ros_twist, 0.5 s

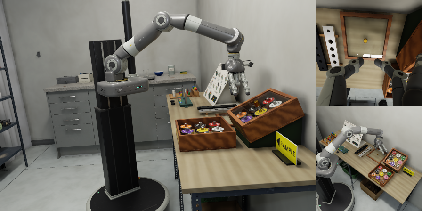R 596 445 171, 0 -1 -100, 86 -51 0, 28, tips 0 -27 176, 30 125 157, 0 25 178, -30 125 156. Base. Camera 1551 -577 439, -85 48 -23, 51 86 -8

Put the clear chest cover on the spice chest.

twist: {linear: {x: 0.004, y: 0.079, z: -0.086}, angular: {x: 0.00, y: 0.00, z: 0.00}}
gripper: {position: 0.029}
thumb: {thumb_x: 0.000, thumb_y: 0.000, thumb_z: 0.000}
index: {index_x: 0.000, index_y: 0.000, index_z: 0.000}
middle: {middle_x: 0.000, middle_y: 0.000, middle_z: 0.000}
ring: {ring_x: 0.000, ring_y: 0.000, ring_z: 0.000}
cmd_vel: {linear: {x: 0.000, y: 0.000}, angular: {z: 0.000}}
